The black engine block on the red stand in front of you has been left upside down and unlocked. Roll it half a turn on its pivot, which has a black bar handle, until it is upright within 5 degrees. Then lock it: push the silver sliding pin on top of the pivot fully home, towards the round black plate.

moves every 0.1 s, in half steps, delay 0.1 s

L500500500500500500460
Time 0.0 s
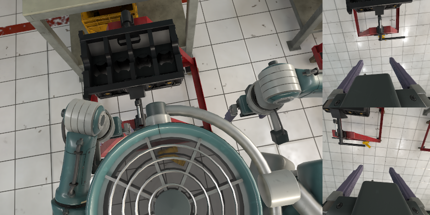C572 R547663295500600500599500516080e600622295 L463664282500600500599500516080e459623230

R496500501501500502500 L496502501503500501460
R493498505504500505500 L492506501507500502460
R485494510509500514500e514490503 L483514500514500503500
R478488517513500523500 L472520500525500504460
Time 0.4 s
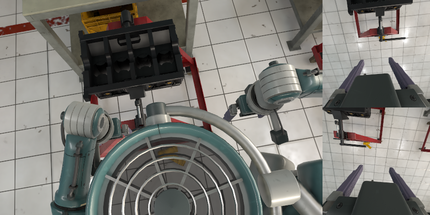C572 R546662296496600503599504516080e601621295 L462665282499600505599501516066e459623227

R472480521517500528500 L464526501529500504460
R469472525520500531500 L460526502532500505460
R469464525523502532500 L467522502527500505460
R470458524523502534500e526506505 L477514500520500503461
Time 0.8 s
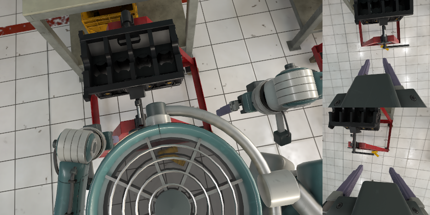C572 R540657301476596516596521518080e606620297 L455670283496597524599500516030e459623213

R472454523523502534500e523506504 L487506500
R473452525525500531500e518512504 L496502501504500500500
R475450524525500531500e516512503
R474448522525500533500e516516503 L500500500
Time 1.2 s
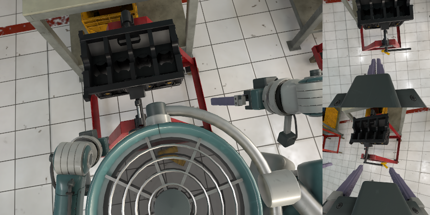C572 R535647305456584531589539522080e610622297 L453671283495596529599500516000e460622210

R478448521523502534500e516518503
R480446520523502534500e513520501 Le500502500
R480444520525502531500e513522501
R481444518525502531500e506526500
